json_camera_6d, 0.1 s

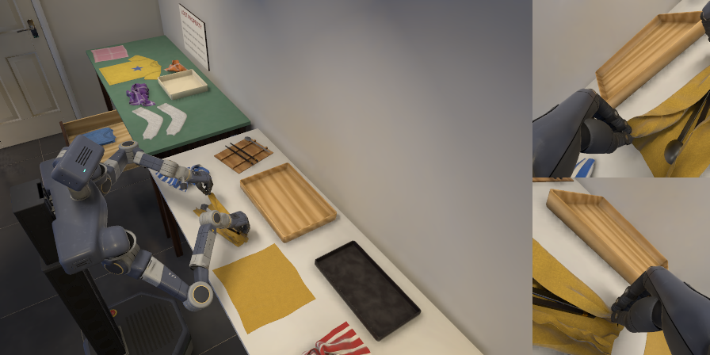R -116 228 1702, 14 65 74, 74 -57 36, 0, tips 14 39 126, 20 50 126, 3 50 126, -13 47 122, -28 49 109. L -277 69 1800, 17 69 70, -90 40 -17, 0, tips 15 -39 126, 21 -51 126, 5 -49 126, -12 -46 122, -27 -49 109. Base. Camera 2159, 0 -75 -66
{"right": {"position": [-0.116, 0.228, 1.702], "rotation": [-0.656, -0.500, 0.565, 0.741, -0.570, 0.356], "gripper": 0.000, "thumb": [0.014, 0.039, 0.126], "index": [0.020, 0.050, 0.126], "middle": [0.003, 0.050, 0.126], "ring": [-0.013, 0.047, 0.122], "little": [-0.028, 0.049, 0.109]}, "left": {"position": [-0.277, 0.069, 1.800], "rotation": [0.399, 0.603, -0.691, -0.900, 0.400, -0.171], "gripper": 0.000, "thumb": [0.015, -0.039, 0.126], "index": [0.021, -0.051, 0.126], "middle": [0.005, -0.049, 0.126], "ring": [-0.012, -0.046, 0.122], "little": [-0.027, -0.049, 0.109]}, "base": [0.000, 0.000, 0.000]}

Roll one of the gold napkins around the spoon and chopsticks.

{"right": {"position": [-0.122, 0.232, 1.699], "rotation": [-0.666, -0.498, 0.555, 0.729, -0.592, 0.343], "gripper": 0.000, "thumb": [0.017, 0.059, 0.119], "index": [0.020, 0.040, 0.122], "middle": [0.004, 0.044, 0.123], "ring": [-0.013, 0.048, 0.122], "little": [-0.028, 0.049, 0.109]}, "left": {"position": [-0.292, 0.080, 1.791], "rotation": [0.439, 0.595, -0.673, -0.881, 0.432, -0.193], "gripper": 0.000, "thumb": [0.017, -0.059, 0.119], "index": [0.020, -0.043, 0.123], "middle": [0.005, -0.043, 0.123], "ring": [-0.012, -0.046, 0.122], "little": [-0.027, -0.050, 0.109]}, "base": [0.000, 0.000, 0.000]}
